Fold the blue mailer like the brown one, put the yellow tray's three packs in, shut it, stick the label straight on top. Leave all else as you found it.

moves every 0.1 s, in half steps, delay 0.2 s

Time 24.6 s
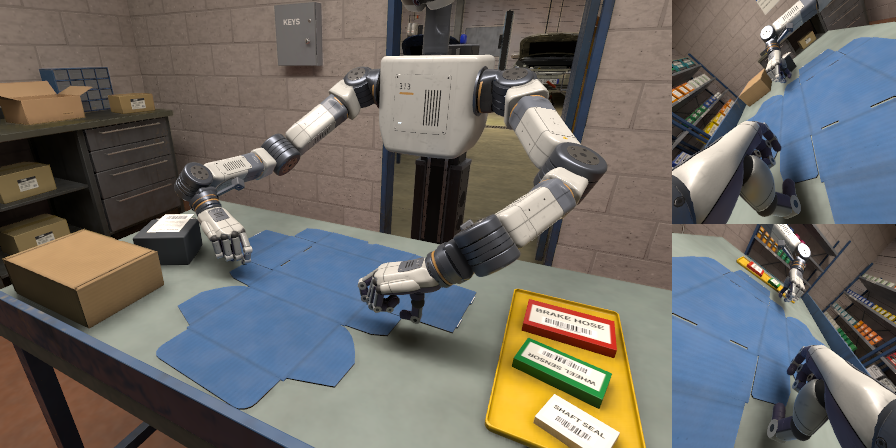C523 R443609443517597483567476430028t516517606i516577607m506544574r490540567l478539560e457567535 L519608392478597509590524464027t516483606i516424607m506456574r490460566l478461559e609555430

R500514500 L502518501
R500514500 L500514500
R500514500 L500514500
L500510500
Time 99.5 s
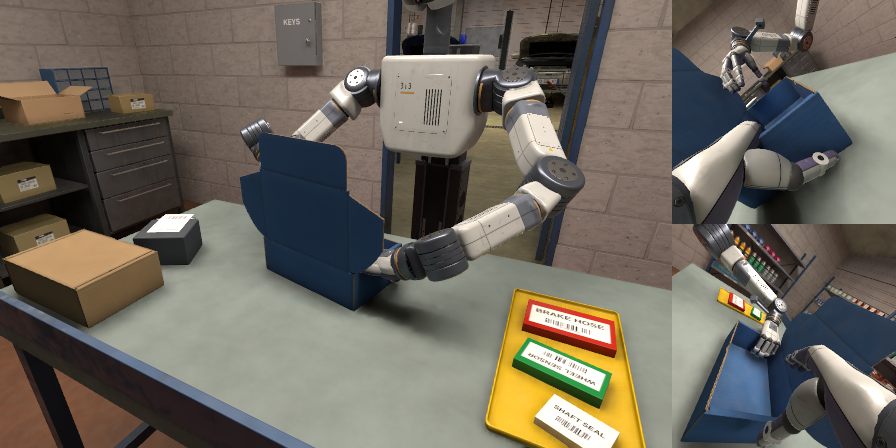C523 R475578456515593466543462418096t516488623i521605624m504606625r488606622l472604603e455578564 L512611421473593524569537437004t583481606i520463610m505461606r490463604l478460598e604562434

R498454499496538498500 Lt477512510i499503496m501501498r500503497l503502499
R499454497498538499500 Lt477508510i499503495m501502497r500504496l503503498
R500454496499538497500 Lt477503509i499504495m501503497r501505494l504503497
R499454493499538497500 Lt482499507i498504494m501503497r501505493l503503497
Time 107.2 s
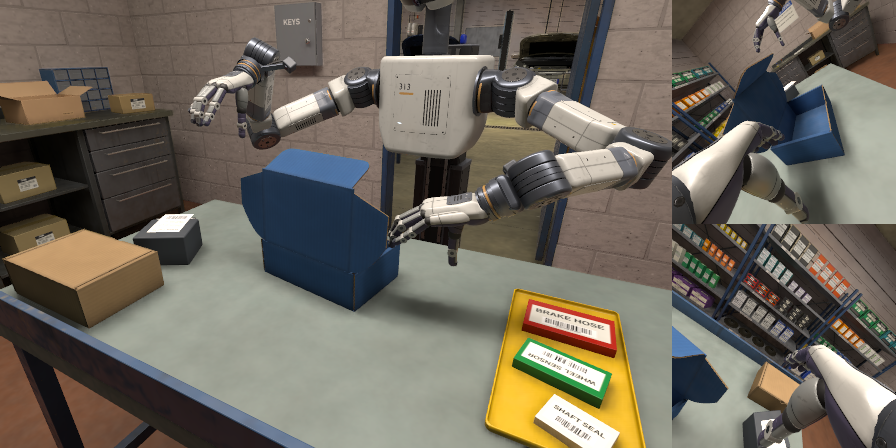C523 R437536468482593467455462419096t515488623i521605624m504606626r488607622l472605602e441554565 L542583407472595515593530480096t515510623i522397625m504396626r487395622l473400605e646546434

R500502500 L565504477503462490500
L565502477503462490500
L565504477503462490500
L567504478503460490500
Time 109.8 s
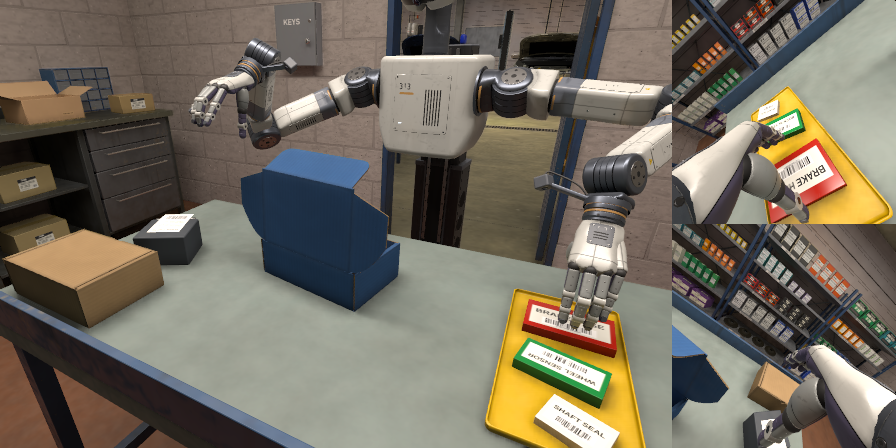C523 R437536469482593467455462419096t515488623i521605624m504606626r488607622l472605602e441554566 L597596387496600502551500586096t515510623i522397625m504396626r487395622l473400605e677528453

hold
hold
hold
L497528501
L494554504
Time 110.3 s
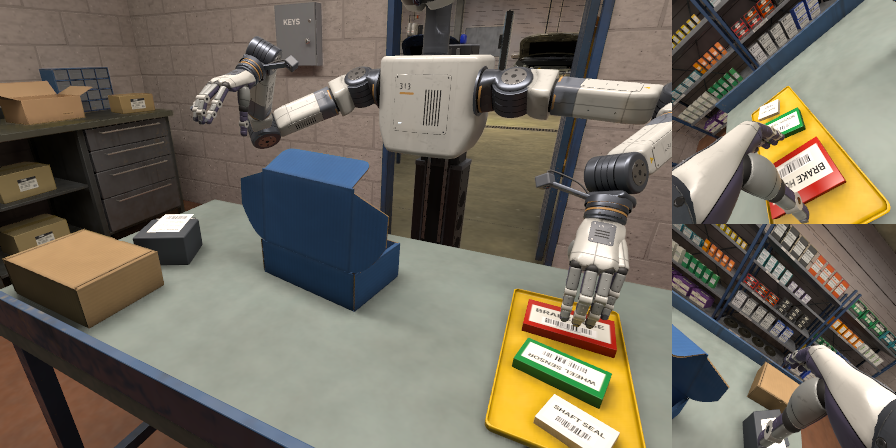C523 R438535469482593467455462419096t515488623i521605624m504606626r488607622l472605602e440554566 L597596388496600502551500586096t515510623i522397625m504396626r487395622l473400605e678527454

L496556504500502500500
L500538500
L500526500
L500522500
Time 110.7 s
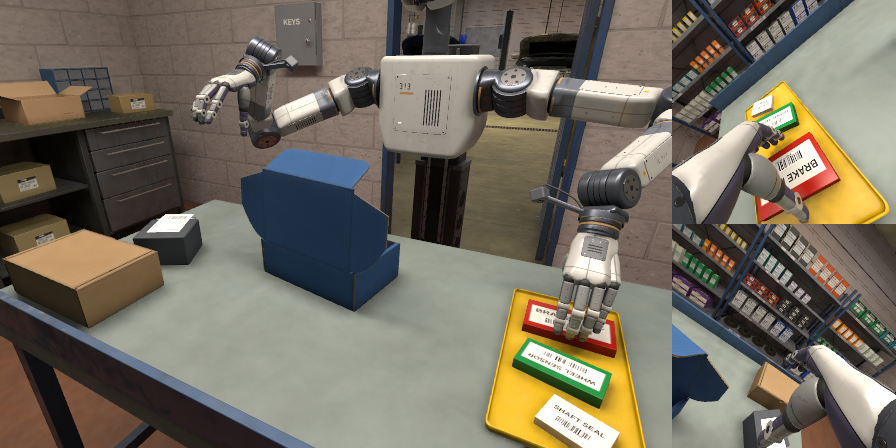C523 R438535469482593467455462419096t515488623i521605624m504606626r488607622l472605602e440554566 L597605388496600502552500585096t515510623i522397625m504396626r487395622l473400605e676530452

L500514500
hold
hold
hold
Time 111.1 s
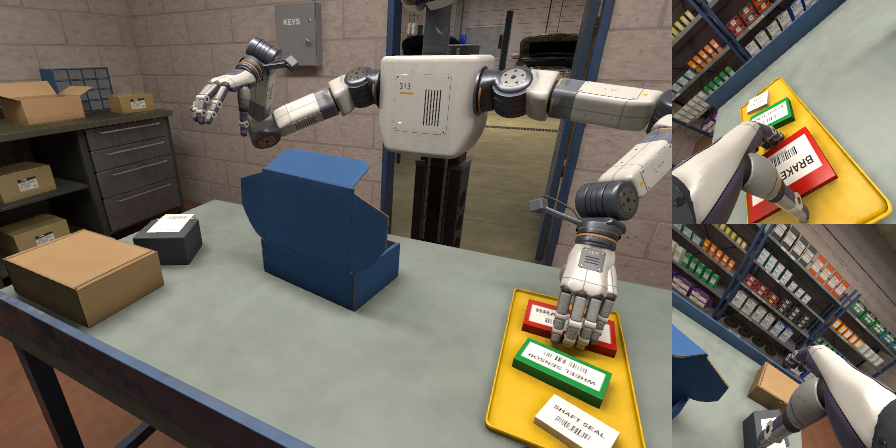C523 R438535469482593467455462419096t515488623i521605624m504606626r488607622l472605602e440554566 L597608388496600502552500585096t515510623i522397625m504396626r487395622l473400605e675531452

Lt500493501i499507500m500504499r500505500l500505503
hold
Lm500504500r500505500
Lt500502500i500502500m500506500r500505500
Li500501500r500505500l500507502
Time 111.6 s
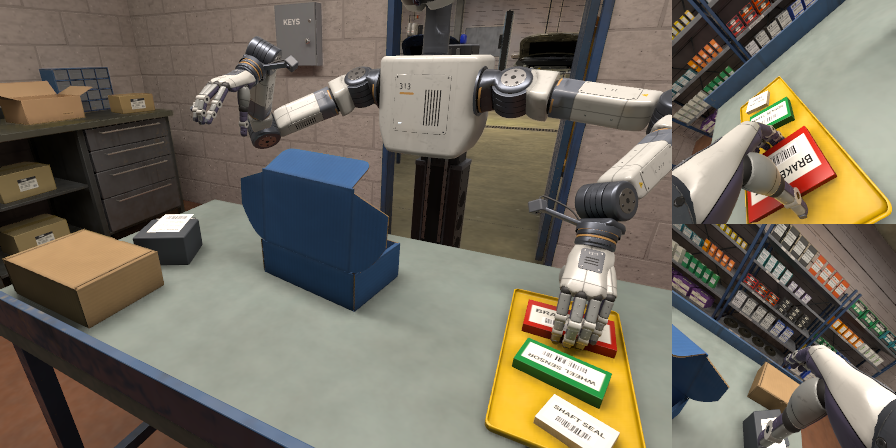C523 R438535469482593467455462419096t515488623i521605624m504606626r488607622l472605602e440554566 L597608388496600502552500585089t515506624i521403625m504400625r487400622l473405607e675531452

Lm500505500r500505500l500511502
Lm500505500r500505500
Lm500505500r500505500l500506500
Lm500505500r500505500l500505500
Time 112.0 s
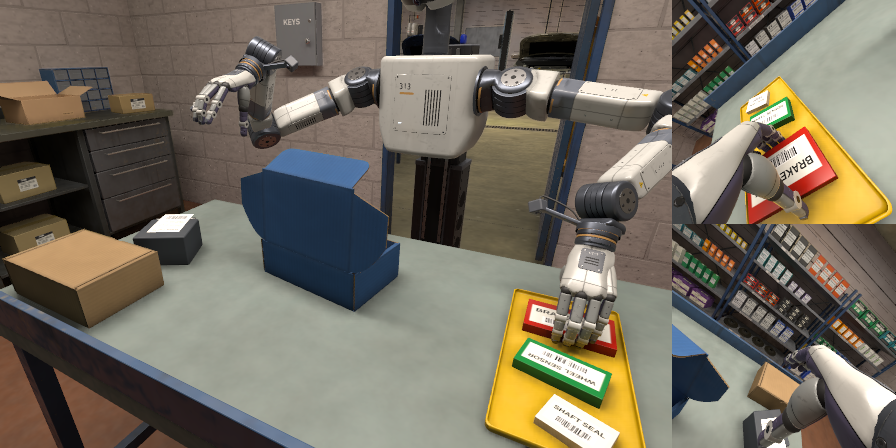C523 R438535469482593467455462419096t515488623i521605624m504606626r488607622l472605602e440554566 L597608388496600502552500585088t515508624i521404625m504405625r487406622l473414609e675531452

Lm500505500r500505500l500505500
Lt500497501i500503500m500500501l500500501
Lt500491502i500505501m500499500r500502500l500491500
Lt500485503i500507501m500501500
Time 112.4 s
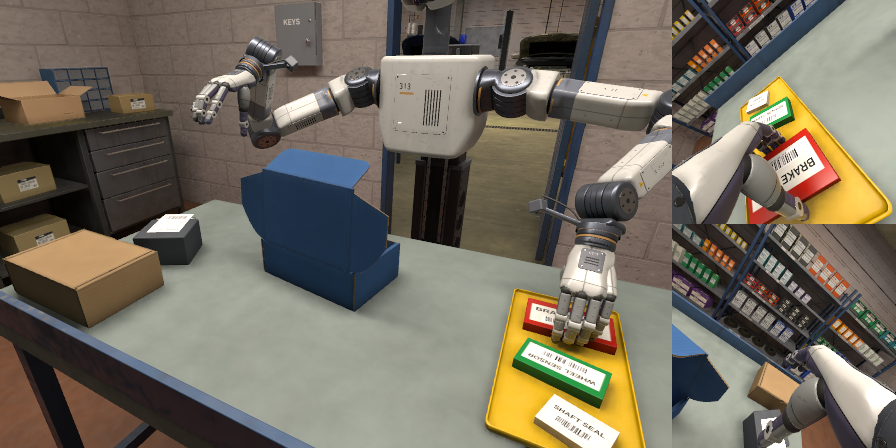C523 R438535469482593467455462419096t515488623i521605624m504606626r488607622l472605602e440554566 L597608388496600502552500585087t515509624i521404625m504410625r487411622l473420609e675531452

Lt500485503i500506501m500503500
Lt499488502m500505500
hold
hold
L500456500
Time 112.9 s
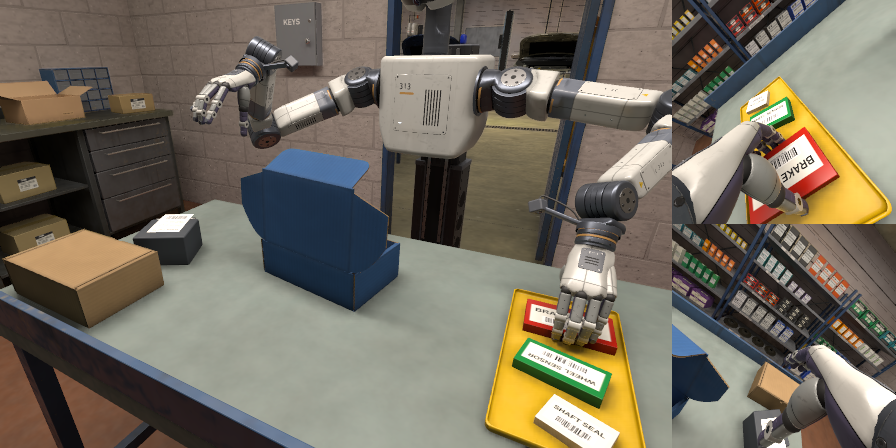C523 R438535469482593467455462419096t515488623i521605624m504606626r488607622l472605602e440554566 L597608388496600502552500585081t516505625i521408626m504409626r487410621l473411609e675531452

L497410501
R499500502 L477390506
L451404518501504498500
L421438527
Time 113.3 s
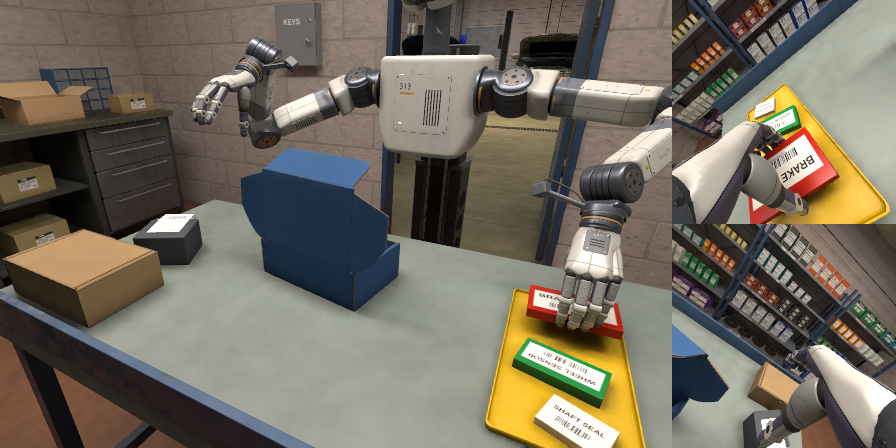C523 R438535469482593467455462419096t515488623i521605624m504606626r488607622l472605602e440554566 L595594388496600502552501585081t516505625i521408626m504409626r487410621l473411609e677528454

L401466533500506500500e458526459
L390484536e443530449
L390486536500504500500e433530446
L388488540500504500500
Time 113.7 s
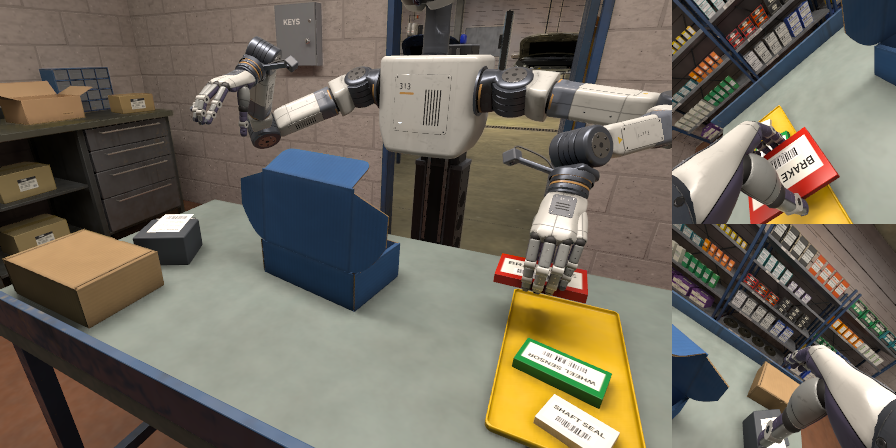C523 R437535469482593467455462419096t515488623i521605624m504606626r488607622l472605602e440554566 L580586394496600502555500584081t516505625i521408626m504409626r487410621l473411609e672531449

L389488538500506500500t498490501r501504500
L389488538500506500500
L391488539
L392490544500504500500
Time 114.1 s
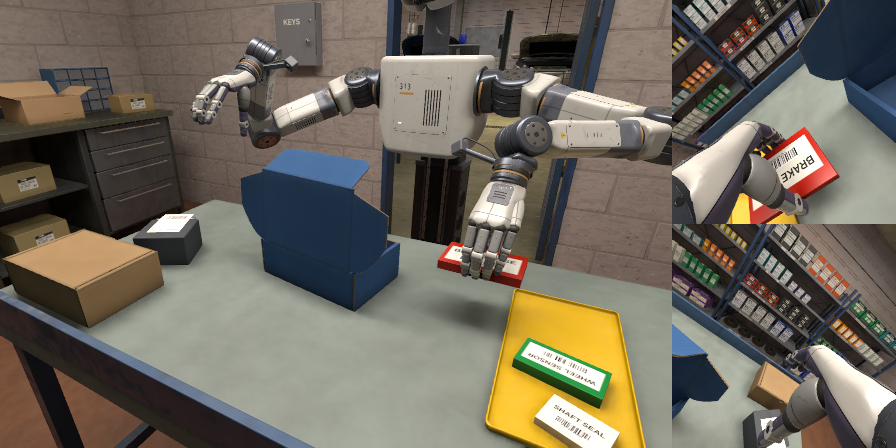C523 R438535469482593467455462419096t515488623i521605624m504606626r488607622l472605602e440554566 L557583401497600502557500582081t516505625i521408626m504409626r487410621l473411609e657537438

L397492549500504500500e402518468
L401496558500506500500e405514474
L403496563e400514481
L405500568500504500500e399516487
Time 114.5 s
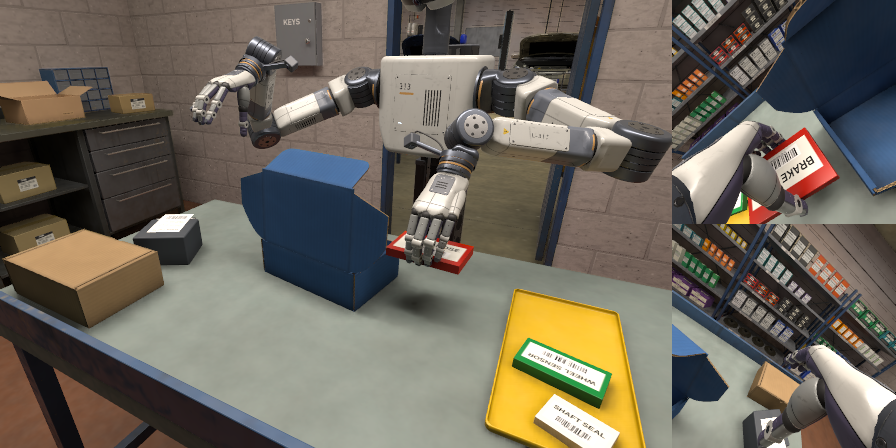C523 R438535469482593467455462419096t515488623i521605624m504606626r488607622l472605602e440554566 L533581412497600503560500580081t515505625i521409626m504409626r488410621l473411609e633544429

L405498568499504502500e398514493
L405500568e397512499
L405500568500502500500
L408504568
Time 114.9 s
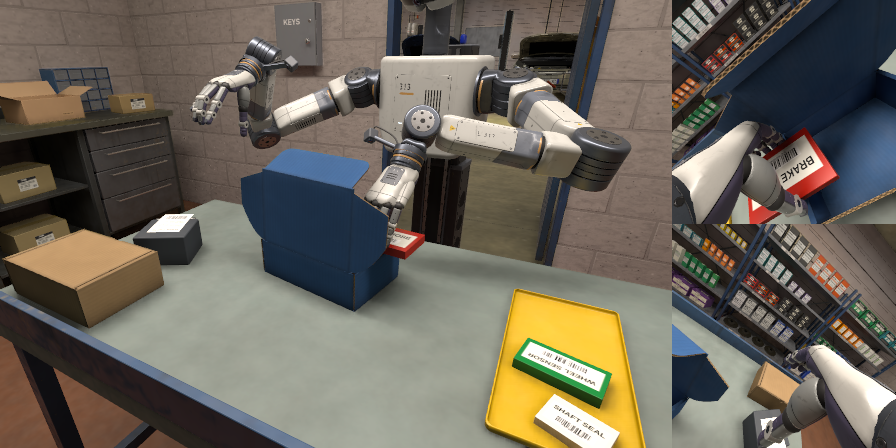C523 R437535469482593467455462419096t515488623i521605624m504606626r488607622l472605602e440554566 L516581424496600502562500579081t515505625i521409626m504409626r488410621l473411609e617546427

L411514565
L430548550
L454582533e459538524
L479606514e490544520
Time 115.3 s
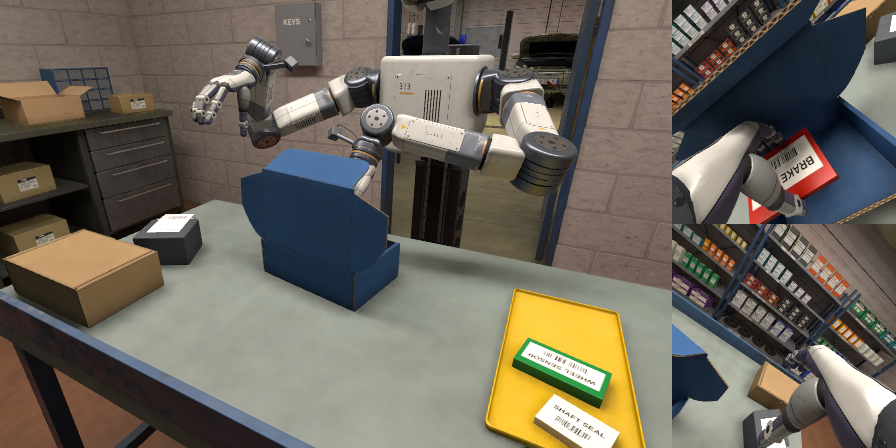C523 R437535469482593467455462419096t515488623i521605624m504606626r488607622l472605602e440554566 L497583437497600503562500578081t515505625i521409626m504409626r488410621l473411609e596548429

L496608504e504546518
L502580501e509536513
L502542501t500490502r500503500
L500518500
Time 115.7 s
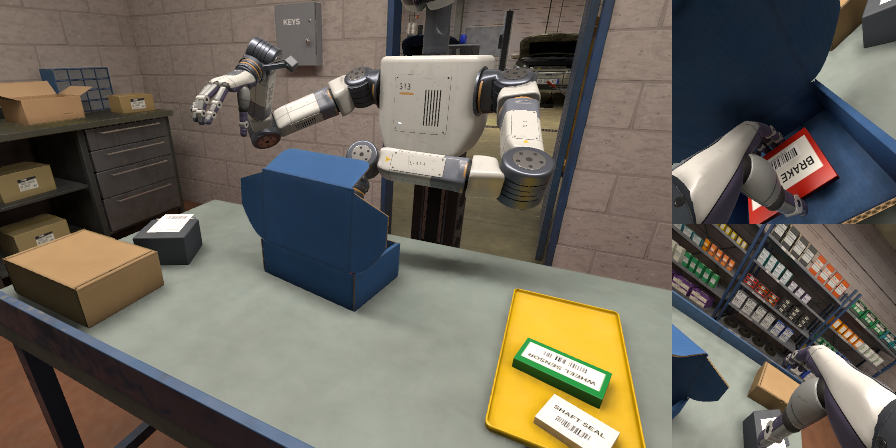C523 R438535469482593467455462419096t515488623i521605624m504606626r488607622l472605602e440554566 L493605440497600503562500578081t515505625i521409626m504409626r488410621l473411609e591559434

L500516500
L500510500
hold
hold
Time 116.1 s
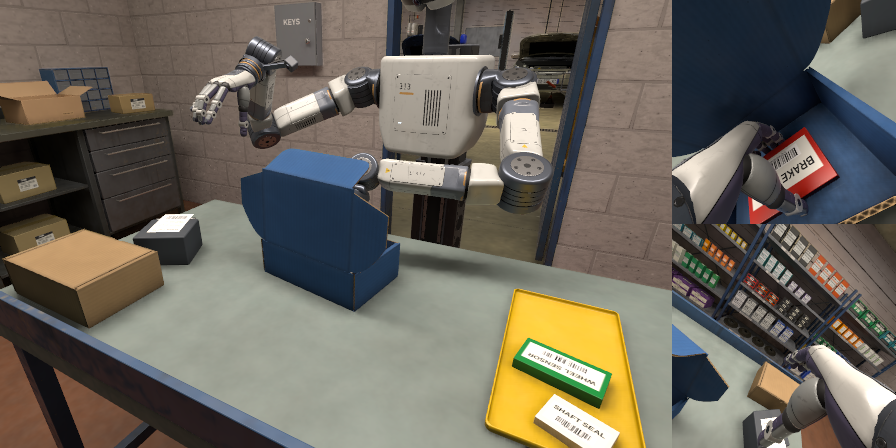C523 R438535469482593467455462419096t515488623i521605624m504606626r488607622l472605602e440554566 L493609440497600503562500578081t516505625i521408626m504409626r487410621l473411609e591560435

Lt500492501i500503500m500503500
Lt500497500i500501500m500501500r500501500
Lt500501500i500499500m500499500r500499500l500499500
Lt500503500i500497500m500497500r500496500l500497499
Lt500504499i500495500m500495500r500494500l500495498
Lt500505499i500491500m500488500r500490500l500488495
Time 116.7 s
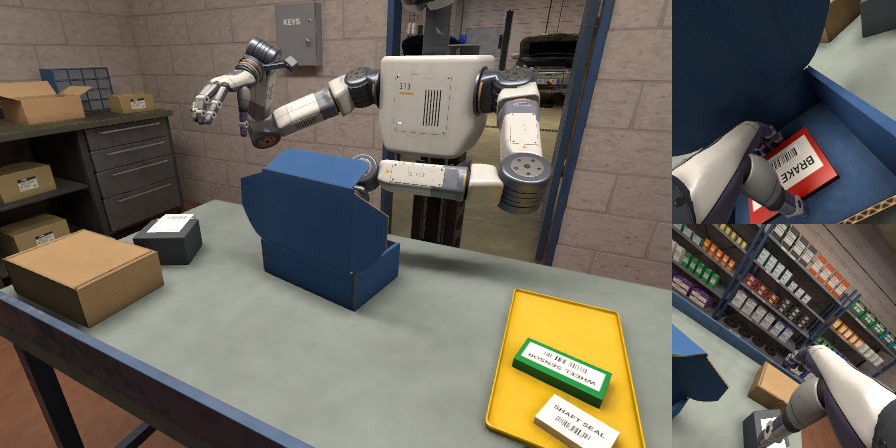C523 R438535469482593467455462419096t515488623i521605624m504606626r488607622l472605602e440554566 L493609440497600503562500578085t516508624i521407626m504408626r487408621l472409609e591560435

Li500492500m500490500r500491500
Lt499500500r500493500
hold
Li500499500
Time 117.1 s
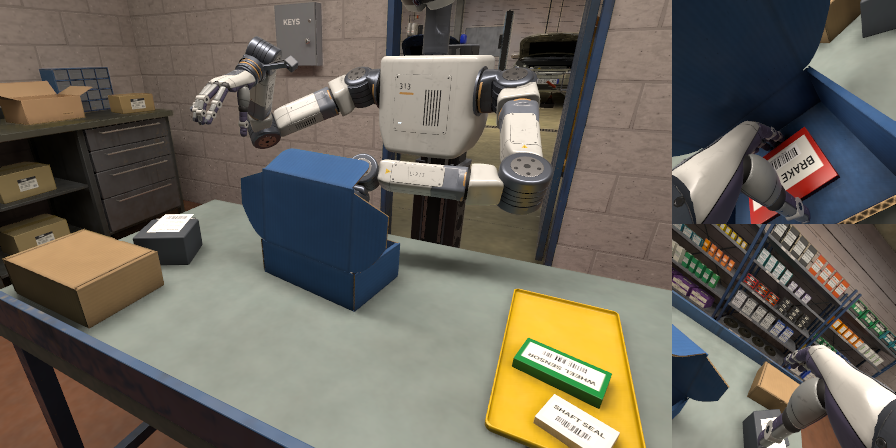C523 R438535469482593467455462419096t515488623i521605624m504606626r488607622l472605602e440554566 L493608440497600503562500578096t516512623i521398625m504397626r487398622l473400605e591560435

L500496500
L500472500
L500442500
L501410498e493458483
L504396496e495448479
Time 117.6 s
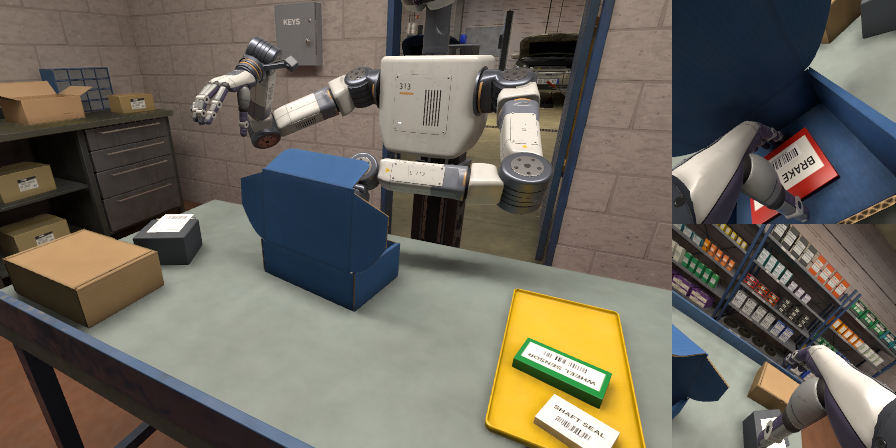C523 R437535469482593467455462419096t515488623i521605624m504606626r488607622l472605602e440554566 L493605440497600503562500578096t515510624i521398625m504396626r487396622l473399604e591558434

L522400482
L548422466
L574454448
L588482437500502500500
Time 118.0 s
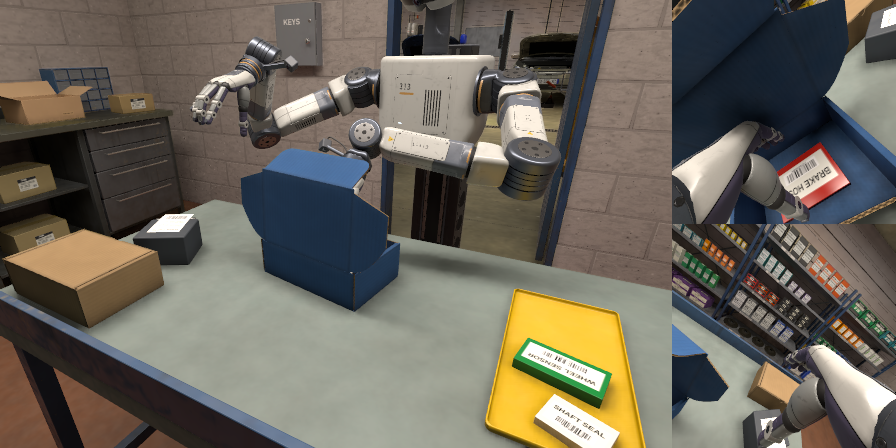C523 R437535470482593467455462419096t515488623i521605624m504606626r488607622l472605602e440554566 L496586438497600502562500578096t515510624i521398625m504396626r487396622l473399604e594549430

L594502433499502497500e606488486
L594504433499502497500e607482492
L592504432499502497500
L592504432
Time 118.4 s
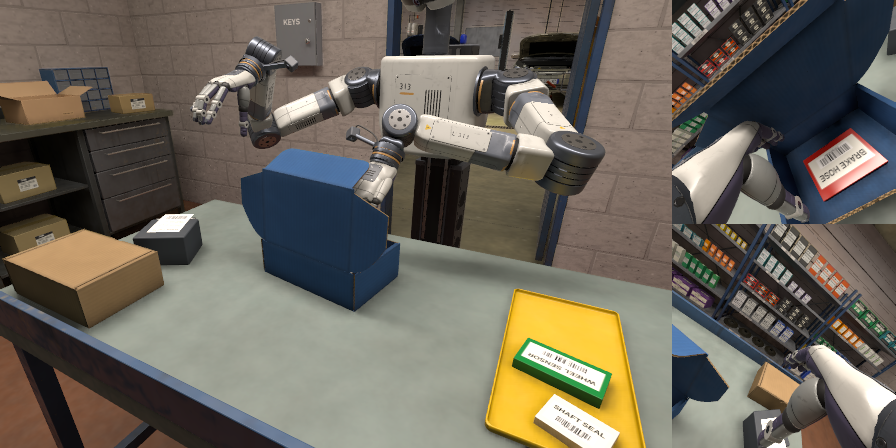C523 R438535469482593467455462419096t515488623i521605624m504606626r488607622l472605602e440554566 L512582427497600502563500578096t515510624i521398625m504396626r487396622l473399604e609547427

L593504431498502499500
L592502430498504499500
L589504426
L582504423499502497500
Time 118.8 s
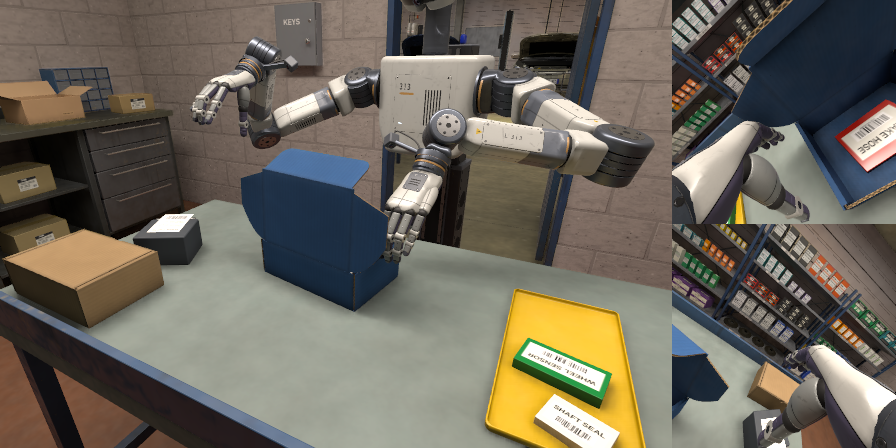C523 R438535469482593467455462419096t515488623i521605624m504606626r488607622l472605602e440554566 L531582414498600501564500577096t515510624i521398625m504396626r487396622l473399604e630544428

L580506417e564474519
L576504415499502497500
L577504414498502499500
L576504415498502499500
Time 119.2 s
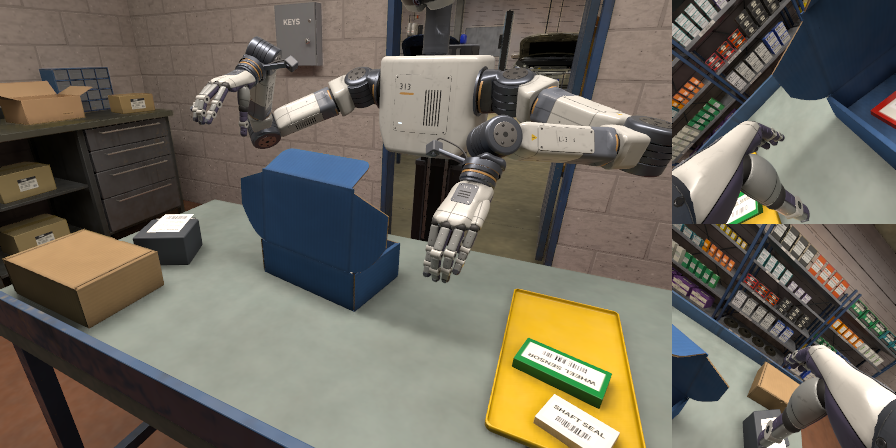C523 R437535469482593467455462419096t515488623i521605624m504606626r488607622l472605602e440554566 L550583396500600501566500575096t515510624i521398625m504396626r487396622l473399604e649539433

L577506414498502499500
L577506414498502499500
L575508415496502498500
L572516420
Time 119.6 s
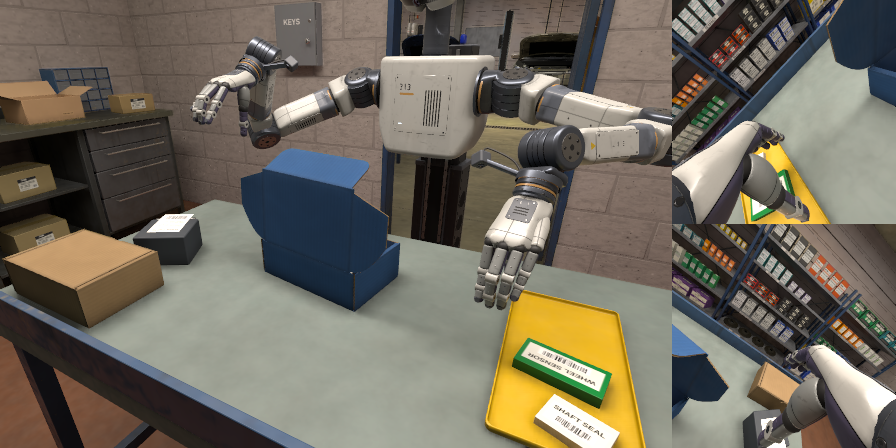C523 R438535469482593467455462419096t515488623i521605624m504606626r488607622l472605602e440554566 L566584378500600500567500574096t515510624i521398625m504396626r487396622l473399604e655537436

L553548439499502497500
L535574462499502497500
L515562483
hold
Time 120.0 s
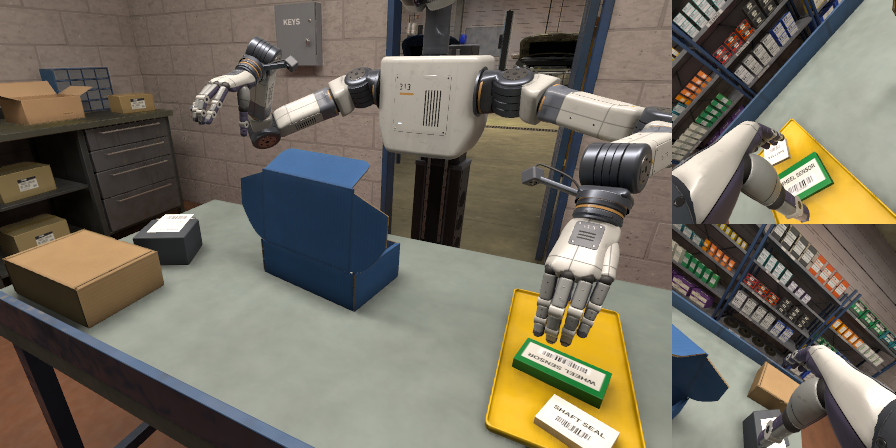C523 R438535470482593467455462419096t515488623i521605624m504606626r488607622l472605602e440554566 L579591364502600499568500573096t515510624i521398625m504396626r487396622l473399604e655539437

hold
hold
hold
L498508499t500493501i500503500m500505500r500505500l500505502
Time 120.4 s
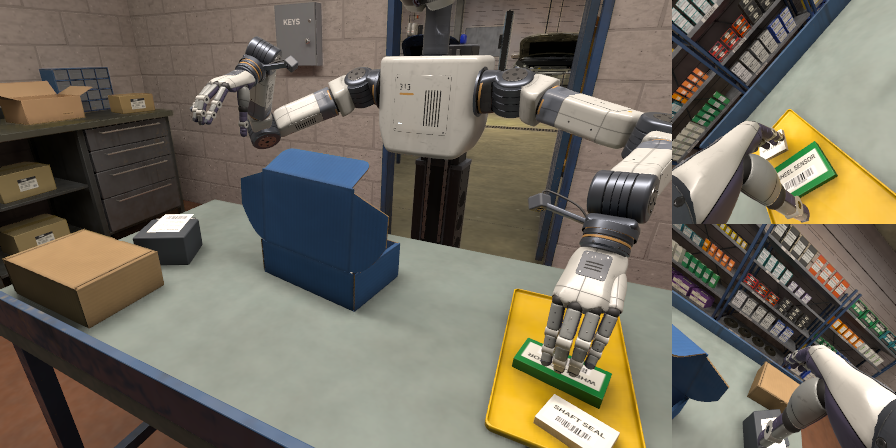C523 R438535470482593467455462419096t515488623i521605624m504606626r488607622l472605602e440554566 L580596362502600498568500573096t515510624i521398625m504396626r487396622l473399604e655540437

L498516499i500508500m500509500e498498499
L497520501500502500500t500494501m500504500r500505500
L499518502t500496500i500501499m500504500r500505500l499499500
L499520502t500499500i500498499m500499500
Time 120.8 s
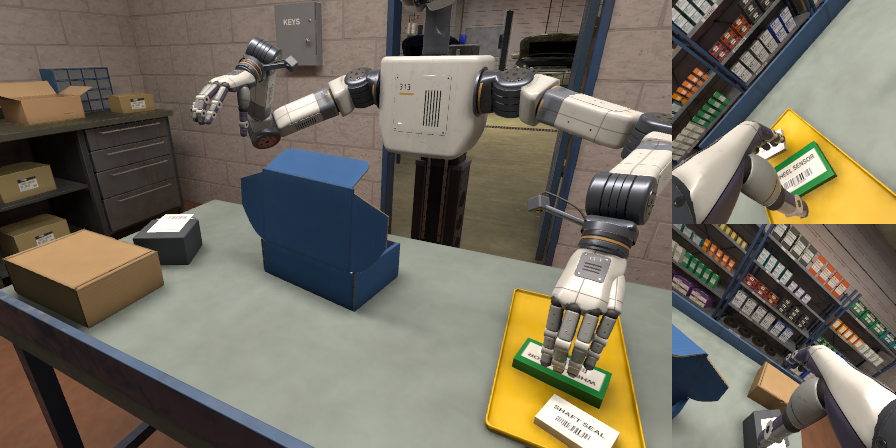C523 R438535469482593467455462419096t515488623i521605624m504606626r488607622l472605602e440554566 L580598362502600498568500573088t515505625i521402627m504401626r487400622l473405607e655540437

L500520500t500492501i500501501m500503500
L498518499t500499500i500502500
L500518500t500491501i500505501
L500520500t501482500i500509501m500504500
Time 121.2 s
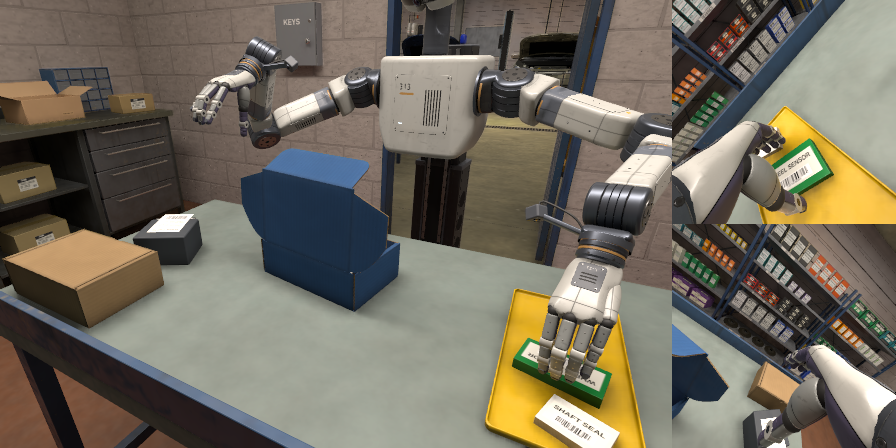C523 R438535469482593467455462419096t515488623i521605624m504606626r488607622l472605602e440554566 L580602362502600498569500573079t515499625i521405626m504404626r487405622l472404607e654542437

L500524500t500499500i500499500m500501500
L500524500t500494500i500502500m500504500
L500524500t499515498i500495498m500498499
L500514500t500510499i500497499m500498500
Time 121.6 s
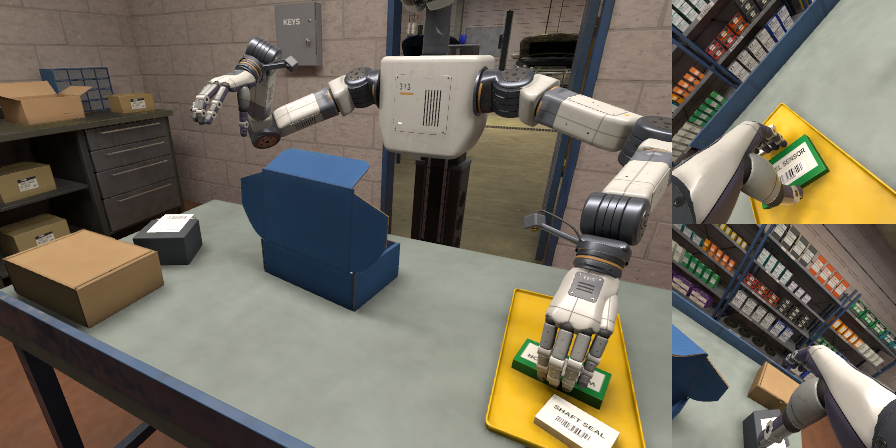C523 R438535470482593467455462419096t515488623i521605624m504606626r488607622l472605602e440554566 L580606363502600498569500572067t515490626i521409627m504407626r487405622l472404607e654543437

hold
hold
hold
hold
